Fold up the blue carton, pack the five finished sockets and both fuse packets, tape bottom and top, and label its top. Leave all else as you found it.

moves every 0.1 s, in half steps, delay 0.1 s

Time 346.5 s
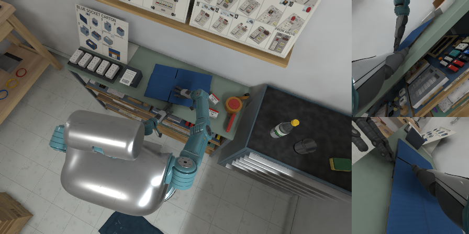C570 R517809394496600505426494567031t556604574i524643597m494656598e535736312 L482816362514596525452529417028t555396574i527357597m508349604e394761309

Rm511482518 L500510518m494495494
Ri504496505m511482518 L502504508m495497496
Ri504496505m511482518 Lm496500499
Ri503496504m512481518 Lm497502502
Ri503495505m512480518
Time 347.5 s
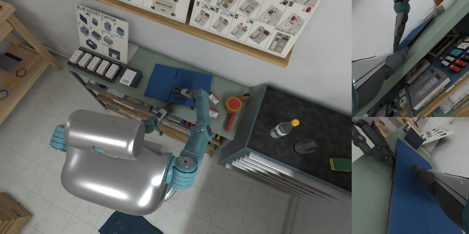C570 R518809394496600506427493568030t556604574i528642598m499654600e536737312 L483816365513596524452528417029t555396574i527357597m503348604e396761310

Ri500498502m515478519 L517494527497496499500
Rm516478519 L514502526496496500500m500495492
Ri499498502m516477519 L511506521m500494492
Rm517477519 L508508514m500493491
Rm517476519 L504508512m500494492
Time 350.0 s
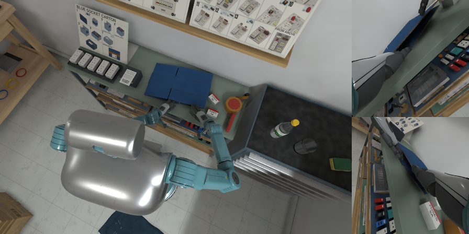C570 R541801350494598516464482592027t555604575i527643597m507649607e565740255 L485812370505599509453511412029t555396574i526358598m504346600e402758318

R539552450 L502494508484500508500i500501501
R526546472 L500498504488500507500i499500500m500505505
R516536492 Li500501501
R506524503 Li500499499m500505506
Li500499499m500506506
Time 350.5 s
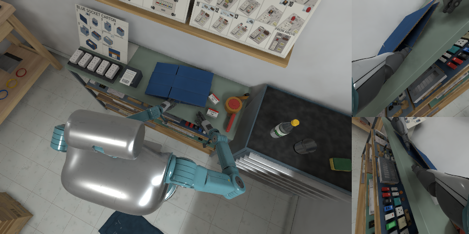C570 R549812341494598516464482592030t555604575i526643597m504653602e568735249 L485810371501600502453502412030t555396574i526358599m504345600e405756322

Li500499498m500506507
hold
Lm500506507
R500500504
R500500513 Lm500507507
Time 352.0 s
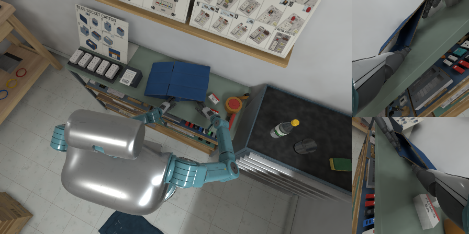C570 R550806363492598517459481589029t555604575i526643597m504652603e564740267 L486814373508599515454517413030t555396574i526357597m502346602e404757319

R468432517504488503500m501502498 L502524504512502493500
R460438519504488503500 L501516502m503507507
R452444521505488504500i501502497 Lm503507507
R444454523505488504500m501501498e501494522
R436460525506486503500i501504496 Lm503507507
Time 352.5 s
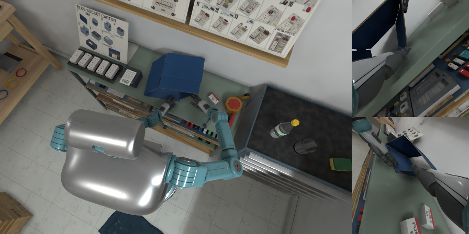C570 R540790367488597520450477583028t555604575i526641600m504653602e567737269 L487817375513596525455528415030t555396574i526357597m503347602e403759316

R433472527506486503500i501504495
R428482527505488504500i501504495m500501499
R427492525505492504500i500503496m500502499 Lm504507507
R426502523504494503500
R428512523504496503500i499503497
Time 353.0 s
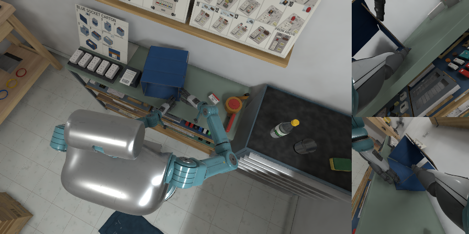C570 R522785374484596522442472577030t555604575i528643597m505655600e563739276 L487817375513596525455528415030t555396574i526357597m504346601e404759316

R430522522504498503500i499503496m500498501
R433532520502500504500m500498502 Lm503507508
R436536516502500504500
R450534513i501501499
R462530509
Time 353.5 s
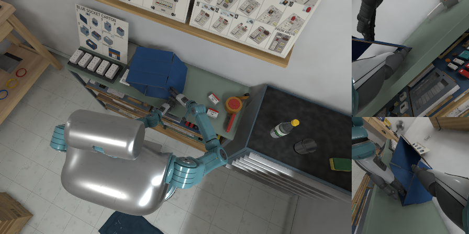C570 R505791379480595525443468576031t555604575i526645594m503653602e553745283 L487816374513596525454528416030t555396574i526357596m508346601e404759316

R476520506499498498500i501499502 Lm499508508
Ri500498503m504500500 Lm498509509
hold
Ri501498503 Lm497510510
Rm506499501
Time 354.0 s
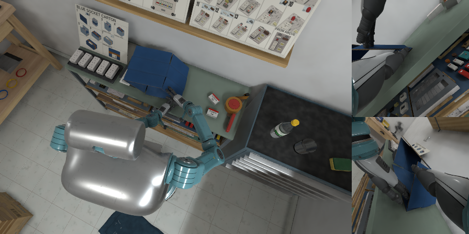C570 R502793380479594527444466575031t555604575i526645595m501653602e550748283 L487816375513596525454528416030t555396574i526357596m507345600e404758316

Ri501497503m507499501 Lm496510511
Ri501496504m507500500 Lm496510511
Rm507500500 Lm496511511
Ri500498502m507500500 Lm496511512
Lm496512512
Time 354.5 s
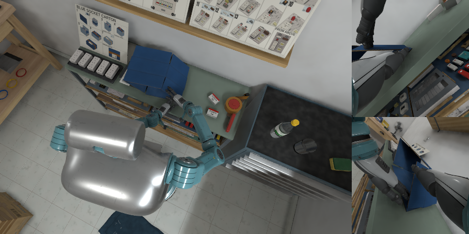C570 R502793380479594527444465575029t555604575i528643597m503653602e550748283 L488816375513596525453528416030t555396574i526357596m505345600e404758316

hold
Rm506500500 Lm497511511
Ri499500500 Lm497512511
hold
hold
Ri499500500 Lm497512512
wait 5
Rm506499501 Lm497513512
hold
hold
Lm497512512
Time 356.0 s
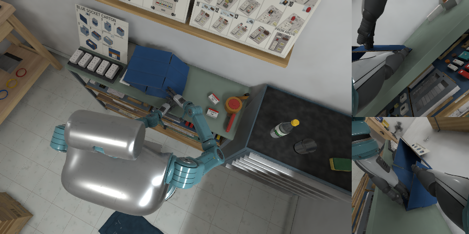C570 R502793380479594527444466575030t555604575i526643597m505654601e550748283 L488816375513596526453529416029t555396574i526357596m504347602e403758316

Rm505499502
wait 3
Ri501500500
Rm504499501 Lm497513513
Ri501501500
Rm504499500
Lm497512512
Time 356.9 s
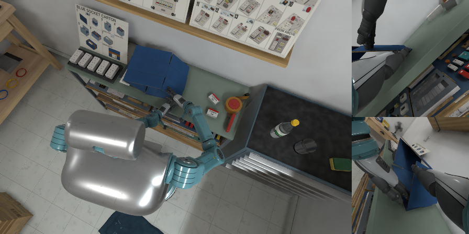C570 R502793380479594527444466575030t555604575i527644597m505654602e550748283 L488816375513596526453529416030t555396574i526357596m504346602e403758316

Rm504500499 Lm497512511
R500502500i500498501m504498501 Lm498513512
R508494498m504498502
R522484495494498494500i500500499m503498502
R538476491494498494500i500501499m502498502 Lm498512511
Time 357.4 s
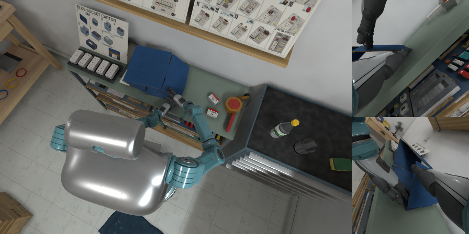C570 R502792380479594526443466575029t555604575i527642598m506653602e550747283 L488816375514596526453529416029t555396574i526357596m504347602e403759316

R552472486i500500501m501498502
R555474484495498496500i500500501m501498503
R558478485i501500500m498501500 Lm498510509
R560482486496500497500i500500499m497502498
R560488484496502497500 Lm498509509
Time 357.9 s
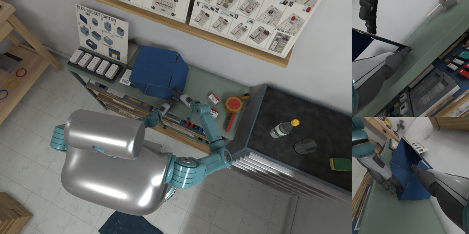C570 R514786376482596523442471576029t555604575i527643597m507651604e559742280 L487816375513596525453528416029t555396574i526357596m504349604e403758316

R560494484496504497500
R552500483496506497500 Lm499509508
R541502487497506499500 Lm499508508
R523502492
R510502497
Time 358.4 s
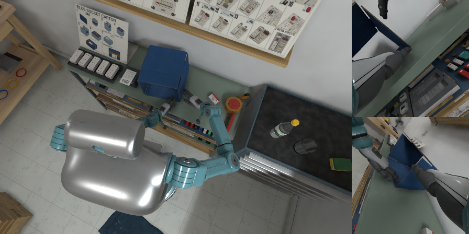C570 R528784372485596522444474579029t555604575i527643597m505653602e565737275 L487816375513596525454528416029t555396574i526357596m504348603e403758316

Lm499508508
Lm499507507
hold
hold
Lm499507507
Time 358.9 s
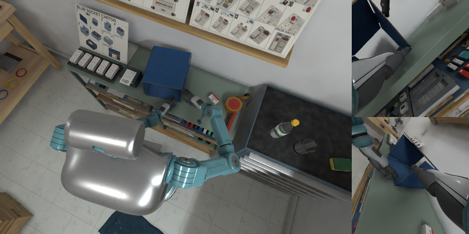C570 R530784371485596521444474579029t555604575i527643597m505653602e566737274 L487816375513596525454528416029t555396574i526357596m504348603e403758316

hold
R499500503i500499501 Lm499507507
Ri500499502
Lm499506506
Ri500500501
Ri500501499
R501502502
R511504503500504500500 L499502503
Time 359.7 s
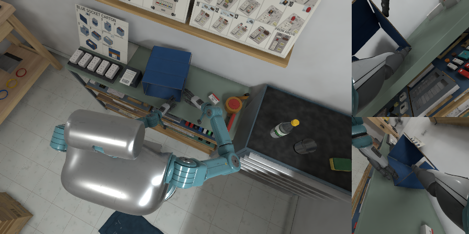C570 R529784372485596521444474579029t555604575i526643598m505653602e566737274 L487817375513596525454528416029t555396574i526357596m504347602e403758316

R519506506496508502500 L498494505496498500500
R524508510493514508500 L498482501496496500500
R521504514490520519500 L497474490
R504498512487524532500 L494468463
R485492510485526540500 L486466435m501495495e466512471
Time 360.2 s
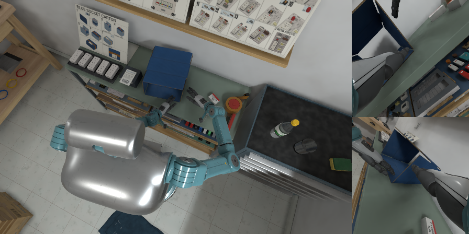C570 R534785374478596518457474586029t555604575i527643597m505653602e565737275 L487812374513596523455526415026t555396574i526357596m503353608e403759316

R472490508483526545500 L472468418499498498500m501494494e452514457
R470490507483526550500 L456472413497498495500
R467490506483526550500 L433472420490496485500
R467490506483528550500 L409472435484492474500m500499499
R465490507483528550500 L389470457478488464500e362476458
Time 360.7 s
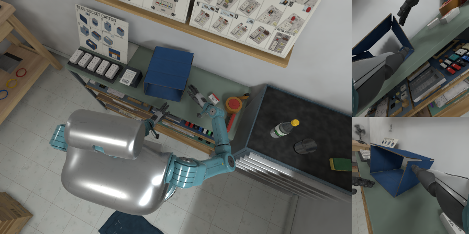C570 R525782376443581514489476596029t555604575i527643597m505653602e561741275 L475804353519596519459525412029t555396574i526357596m504347603e388762304

R465492507483526550500 L381468473475486457500e351456468
R465492507483526550500 L384464492472486452500
R467492506483528550500 L394462505471486450500
R466492505483528550500 L408462520470486448500
R464492505483526550500 L419464532468486449500
